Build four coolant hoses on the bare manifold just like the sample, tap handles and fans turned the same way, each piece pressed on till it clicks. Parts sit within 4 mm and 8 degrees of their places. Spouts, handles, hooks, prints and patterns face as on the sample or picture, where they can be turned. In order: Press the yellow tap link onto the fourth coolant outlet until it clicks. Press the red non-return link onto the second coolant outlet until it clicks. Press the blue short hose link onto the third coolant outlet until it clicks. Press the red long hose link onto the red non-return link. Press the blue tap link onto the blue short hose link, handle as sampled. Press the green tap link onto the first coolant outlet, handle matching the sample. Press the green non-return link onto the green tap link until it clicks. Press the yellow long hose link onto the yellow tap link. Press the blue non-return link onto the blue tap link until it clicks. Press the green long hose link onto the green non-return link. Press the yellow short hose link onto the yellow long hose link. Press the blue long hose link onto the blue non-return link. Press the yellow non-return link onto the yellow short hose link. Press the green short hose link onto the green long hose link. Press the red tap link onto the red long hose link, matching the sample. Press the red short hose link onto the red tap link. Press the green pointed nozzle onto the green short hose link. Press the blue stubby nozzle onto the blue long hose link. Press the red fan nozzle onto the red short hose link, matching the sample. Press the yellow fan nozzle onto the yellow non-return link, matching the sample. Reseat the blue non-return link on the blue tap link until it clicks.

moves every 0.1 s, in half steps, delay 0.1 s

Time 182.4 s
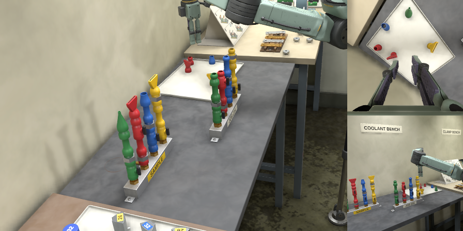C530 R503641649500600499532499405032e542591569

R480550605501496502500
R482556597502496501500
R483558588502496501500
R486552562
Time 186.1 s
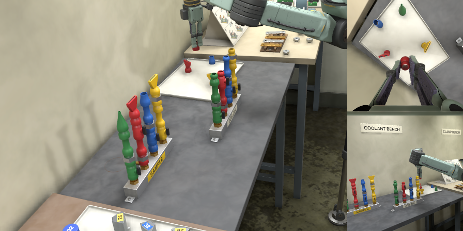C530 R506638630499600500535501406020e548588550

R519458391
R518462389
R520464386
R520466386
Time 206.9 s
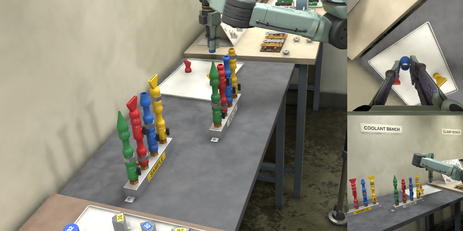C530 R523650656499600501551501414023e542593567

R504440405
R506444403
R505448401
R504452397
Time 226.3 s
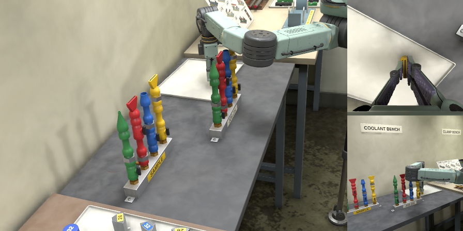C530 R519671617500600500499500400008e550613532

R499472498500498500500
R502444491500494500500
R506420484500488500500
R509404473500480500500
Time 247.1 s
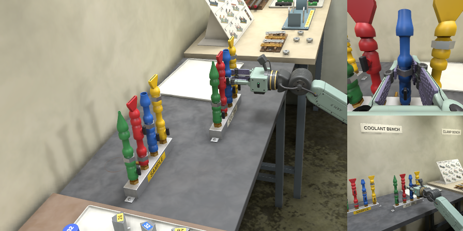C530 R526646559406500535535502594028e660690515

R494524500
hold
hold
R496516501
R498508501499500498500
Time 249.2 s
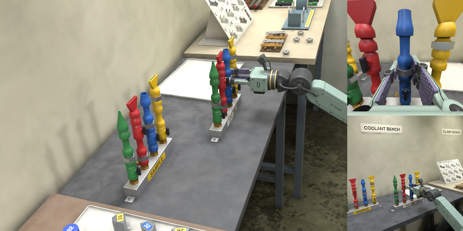C530 R526646559407500536536502593028e660690514

R498518501499500496500
R496524501498500494500
R496526501
R494528502498500492500
R494528502
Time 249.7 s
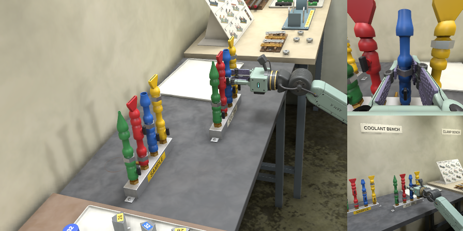C530 R526647559407500536536502593028e659690515

hold
hold
R496518499499500496500
R498508499501500498500e503498497
R499502498500500500500e503498497
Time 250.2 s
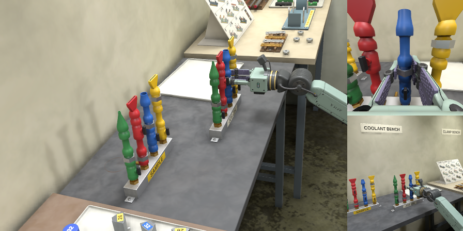C530 R526647559407500536536501593028e659689514

R502498499501500502500e502500499
R502496499e502500501
Re500498500
R500496500
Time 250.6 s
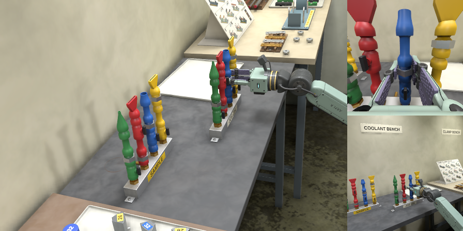C530 R526647559407500536536501593028e660689514

hold
R500496500501500502514
R500498500
R500502500499500498500
R498506501
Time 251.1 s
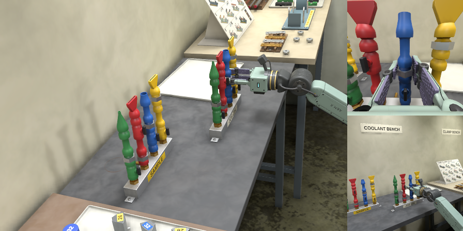C530 R526646559407499536536501593039e660689514

hold
R500502500
hold
R502502499
R511502495
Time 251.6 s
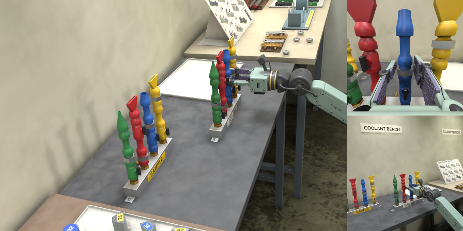C530 R526647559407500536536501593042e660689514

R524500491
R545498483
R564498476e572488490
R577496470e590478487
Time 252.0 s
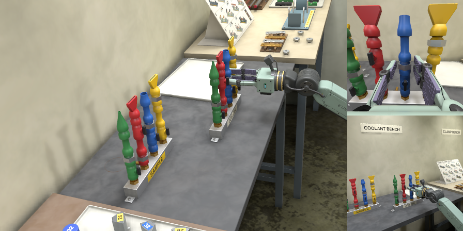C530 R537647554407500536536501593042e669689513

R581490469500500500528e596470485
R579482471e591462485
R572476474
R556476478
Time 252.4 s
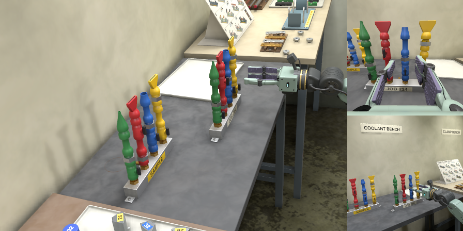C530 R551643549406500535535501594058e688682511

R537482485
R519488493
R508494498
hold
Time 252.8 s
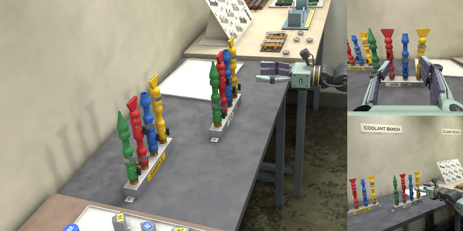C530 R556640547407500536536501593070e694678510

hold
hold
hold
hold
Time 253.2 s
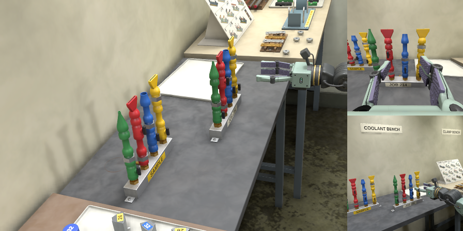C530 R556640547407500536536501593070e694678510

hold
hold
hold
hold
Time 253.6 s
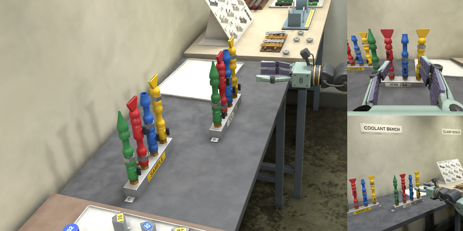C530 R556640547407500536536501593070e694678510

done
